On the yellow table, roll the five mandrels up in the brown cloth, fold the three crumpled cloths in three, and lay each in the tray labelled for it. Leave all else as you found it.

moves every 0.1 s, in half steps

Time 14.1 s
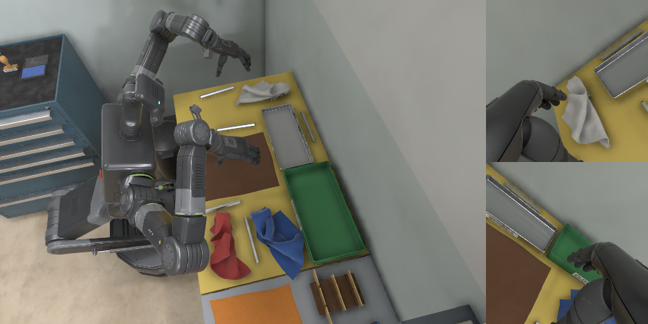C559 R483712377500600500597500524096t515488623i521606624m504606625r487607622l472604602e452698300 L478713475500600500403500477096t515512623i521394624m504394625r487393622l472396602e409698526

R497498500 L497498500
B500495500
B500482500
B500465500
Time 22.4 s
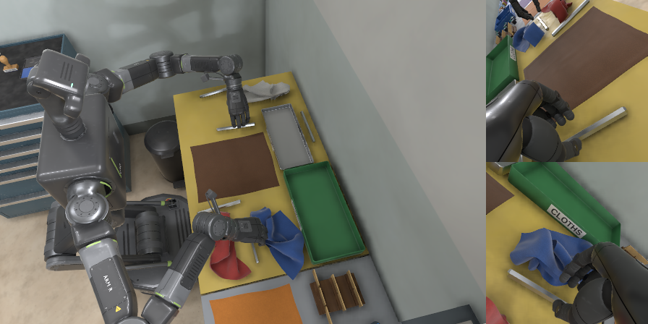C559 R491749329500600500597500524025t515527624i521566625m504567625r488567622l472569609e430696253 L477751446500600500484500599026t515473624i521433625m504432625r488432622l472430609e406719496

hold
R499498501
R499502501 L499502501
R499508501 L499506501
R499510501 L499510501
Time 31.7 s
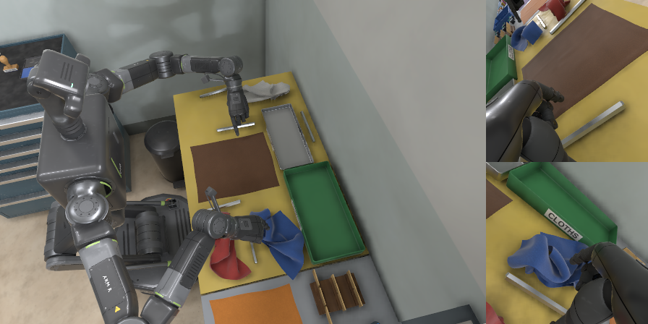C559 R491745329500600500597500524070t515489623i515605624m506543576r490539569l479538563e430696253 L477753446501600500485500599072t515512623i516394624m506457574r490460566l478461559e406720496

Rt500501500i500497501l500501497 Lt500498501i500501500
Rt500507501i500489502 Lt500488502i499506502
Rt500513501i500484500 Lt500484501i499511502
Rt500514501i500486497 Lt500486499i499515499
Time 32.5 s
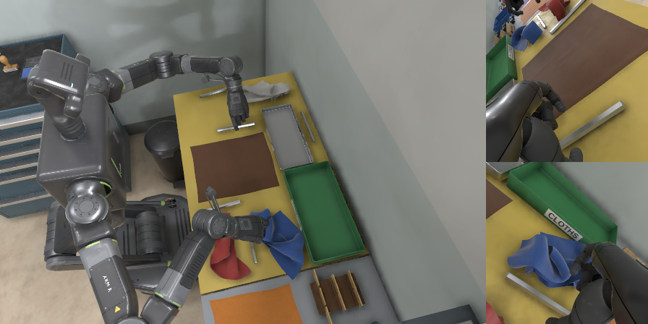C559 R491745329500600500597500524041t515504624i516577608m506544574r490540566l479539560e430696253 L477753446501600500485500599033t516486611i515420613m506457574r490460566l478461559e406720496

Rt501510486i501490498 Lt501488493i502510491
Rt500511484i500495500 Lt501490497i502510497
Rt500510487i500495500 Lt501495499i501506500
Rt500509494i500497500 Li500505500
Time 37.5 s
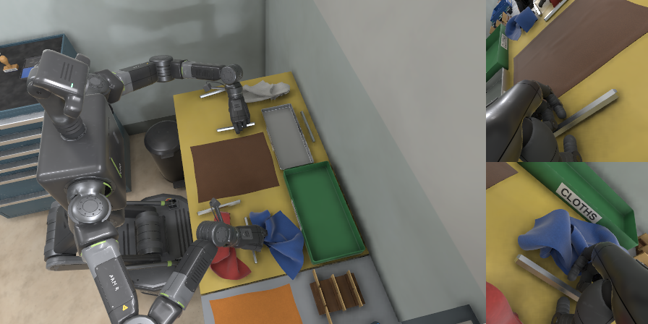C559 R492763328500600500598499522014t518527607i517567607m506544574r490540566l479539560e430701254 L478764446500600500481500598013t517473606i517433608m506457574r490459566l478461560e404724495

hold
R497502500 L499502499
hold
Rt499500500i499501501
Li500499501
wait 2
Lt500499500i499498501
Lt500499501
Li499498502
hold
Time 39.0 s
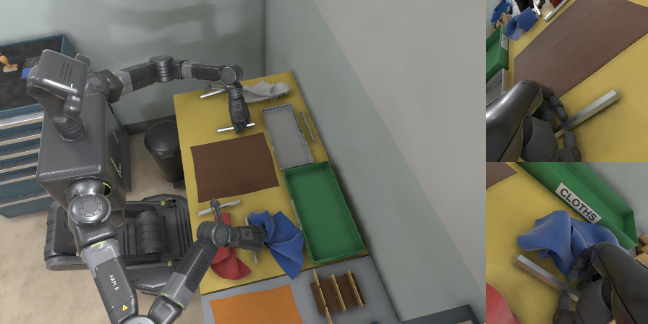C559 R492764328501600501598499522007t518531607i518563608m506544574r490540566l479539560e430701254 L478764446500600500481500598006t518468607i518437608m506457574r490459566l478461560e404724495

Rt500502500i500495500 L497500503i500505500
Ri500495500 Lt499499500i500505500
Rt500502499i501495500 Lt499498500i500505500
Rt500503499i501495500 Li499500500
Rt500500499i500499499 Lt500499499i500502499l501500499
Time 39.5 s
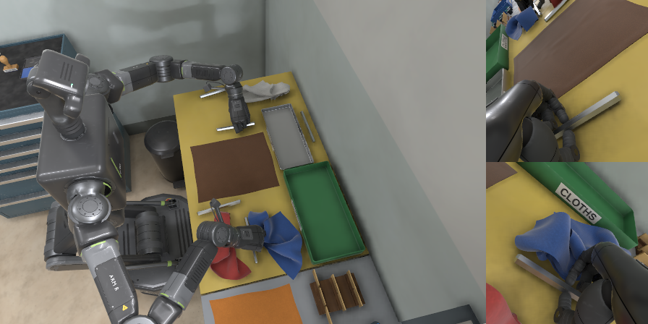C559 R492763328501600501598499522003t518533607i519558608m506544574r490540566l479539560e430701254 L478764446500600500481500598003t517467607i518441608m506457574r490459566l478461560e404724495

Rt500503498i500497498m500500499r500500498l500500498 Lt501497498i501504498m500500498r500500497l501500498
Rt500504498i500496498m500500497r500500497 Lt501497497i501505497m500500497l501500497
Rl501500497 Lt501495498i501506498r500500497
Rm500500497r500500497 Lm500500497r500500497l501500497
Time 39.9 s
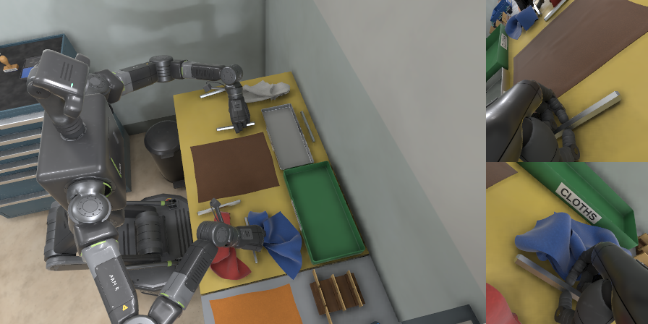C559 R492764328501600501598499522002t517534606i518558607m506544571r490540564l479539557e430701254 L478764446500600500481500598002t518466606i519442607m506457571r490460563l479461557e404724495

Rm500500497r500500497l501501498 Lm500500497r500500497
Rm500500497r500500497l500500498 Lm500500497l500500498
Rm500500497r500501498l500500498 Lt500495498m500500497r500500497l500500498
hold
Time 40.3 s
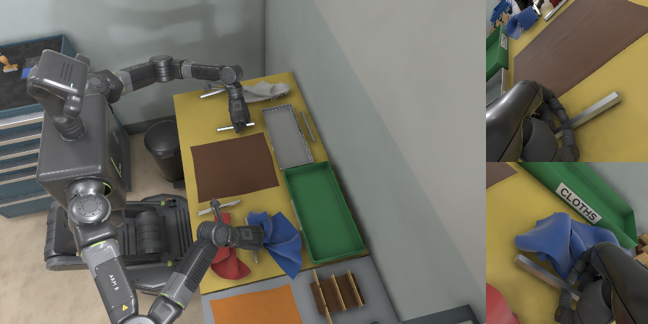C559 R492764328501600501598499522002t518534606i518558607m507544568r490540561l479540555e430701254 L478764446500600500481500598001t518466606i518442607m506457567r491460559l479460554e404724495

R497500500 Lm500500497r500499497l500499498
Rm500500499r500501499l500501499
hold
Lm500499498r499499499l500499499
hold
hold
Lm500499499r500499499l500499499
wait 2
R497496500 L499498501
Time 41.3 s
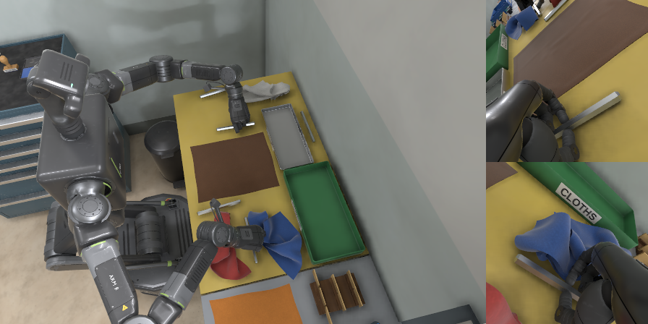C559 R492764328501600501598499522002t518534606i518558607m507544567r490542560l479541554e430701254 L478764446500600500481500598002t518466606i518442607m506455563r490458556l478458551e404724495

R497492500 L499494501
R497486500 L497488500
R499482501 L499482499
R499478501t501504499i501495498m500500499r499500499l500500499 L499478499
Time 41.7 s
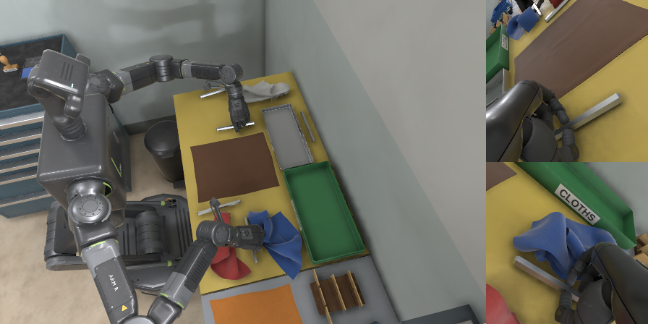C559 R492762328500600500598500522001t517534606i518557608m507544567r490542560l479541554e430701253 L478763446500600500481500598002t518466606i518443608m506455563r490458556l478458551e404723495

R499478501 L499478501t501495498i501506497r500499500
R497478500t500505498i501494497m500501498r500501498l500501498 L497478500
R499478501t500506497m500501498r500501498 L497480500
R499482501m500501498r500501498l500501498 L499482499
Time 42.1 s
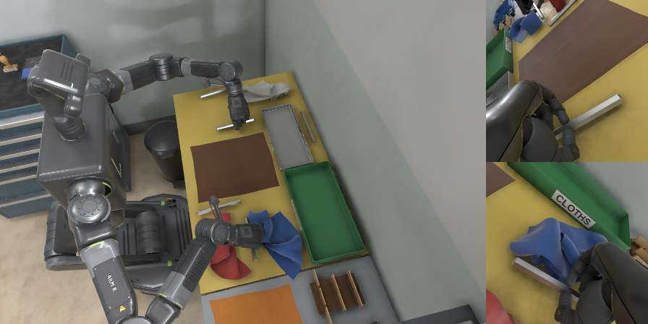C559 R491758328500600500598500522002t518534606i518557608m507545565r490542558l478541552e430700253 L478759446500600500481500598001t518466606i519443608m506455563r490457556l478458551e405722495

R499486501m500500498r500501498 L499486501
hold
R499494499 L499496501
hold
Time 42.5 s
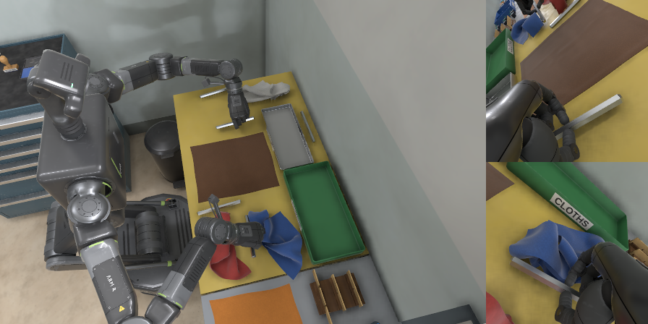C559 R491757328500600500598500522001t518534606i518557608m507545563r490543556l478542551e430699253 L478757446500600500481500598001t518466606i519443608m506455563r490457556l478458551e405722496

hold
hold
R499496501 L497492494500496500500
R499492501 L494484489500490500500
R499488501 L494474483500484500500
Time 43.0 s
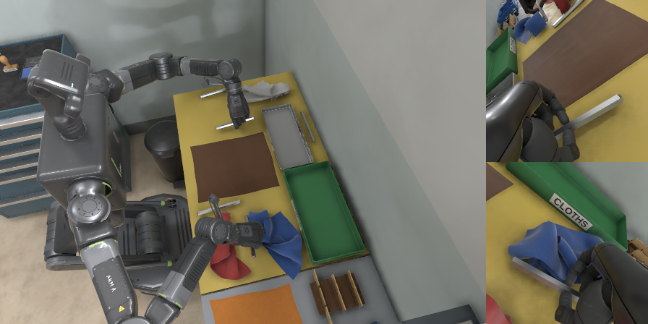C559 R492756328500600500598500522001t518534606i518557608m507545563r490543556l478542551e429699253 L478755445500600500477500597001t518466606i519443608m506455563r490457556l478458551e405721496

R497486500 L493470479500480500500
R497484500 L493470476500476500500
R497484500 L492472472500472500500
R499482501 L490480467499468501500
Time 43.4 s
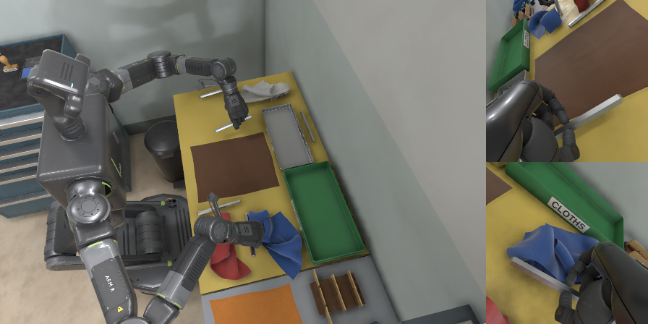C559 R492754328500600500598499522001t518534606i518557608m507545563r490543556l478542551e429698253 L477751441500600500464500593001t518466606i519443608m506455563r490457556l478458551e403720497

R497482500 L492488463499464501500
R497480500 L492496460500462500500
R497480500 L493498462500462500500
R497480503 L492498460500462500500
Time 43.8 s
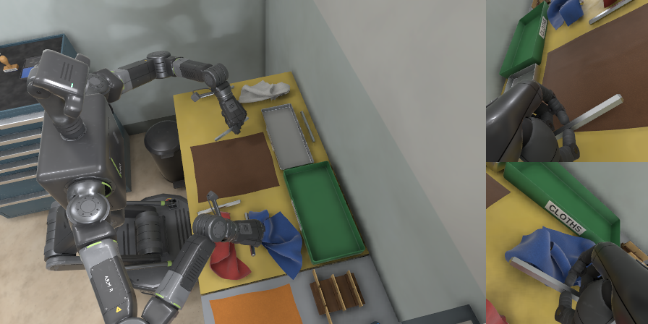C559 R491750328500600500598499522001t518534606i518557608m507545563r490543556l478542551e429698253 L475750433499600500440499580001t518466606i519443608m506455563r490457556l478458551e403721497

R497480503 L493498462499460499500
R497482503 L493498459499460499500
R496482501 L493498459500460500500
R496484501 L493498459500462500500
